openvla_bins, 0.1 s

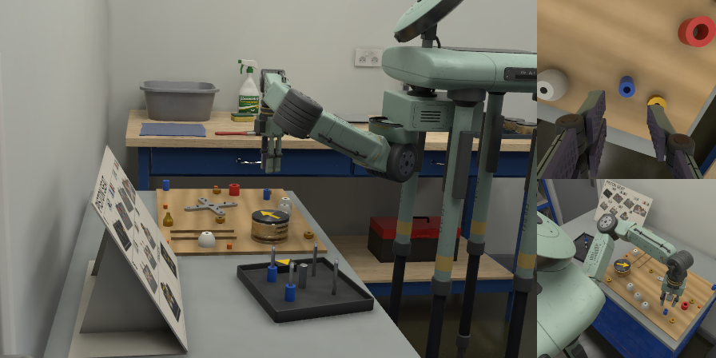R 0 -43 1936, -4 97 25, -53 -24 82, 36. Base. Camera 1415, 5 -97 -25

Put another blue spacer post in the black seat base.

128 130 129 128 128 128 76 128 128 128
